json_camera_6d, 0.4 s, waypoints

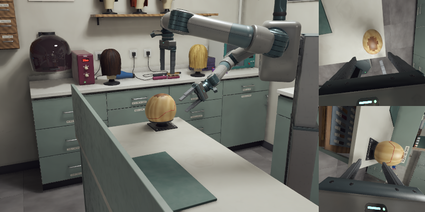R 155 -7 1929, -74 61 -28, -44 -75 -49, 80. L 45 -204 1755, 0 96 28, -39 -26 88, 122. Base. Camera 635, -1 -96 -28
{"right": {"position": [0.155, -0.007, 1.929], "rotation": [0.512, 0.236, -0.826, -0.440, -0.754, -0.488], "gripper": 0.080}, "left": {"position": [0.045, -0.204, 1.755], "rotation": [-0.920, 0.110, -0.377, -0.393, -0.261, 0.882], "gripper": 0.122}, "base": [0.000, 0.000, 0.000]}

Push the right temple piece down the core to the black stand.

{"right": {"position": [0.166, -0.016, 1.932], "rotation": [0.512, 0.235, -0.826, -0.440, -0.754, -0.487], "gripper": 0.128}, "left": {"position": [0.079, -0.208, 1.729], "rotation": [-0.920, 0.119, -0.374, -0.392, -0.252, 0.885], "gripper": 0.128}, "base": [0.000, 0.000, 0.000]}
